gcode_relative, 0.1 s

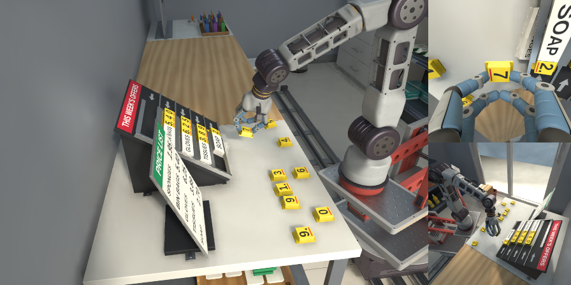R 697 -214 80, 6 -40 -92, 87 -43 24, 31, tips 19 -23 146, 18 23 146, -18 6 142, -18 -8 142. Base. Camera 1222 576 629, -38 -75 -55, -88 47 -4

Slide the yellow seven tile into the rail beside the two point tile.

G91 G1 X10.7 Y-18.2 Z1.7 A-1.8 B-4.3 C0.9 S15.5
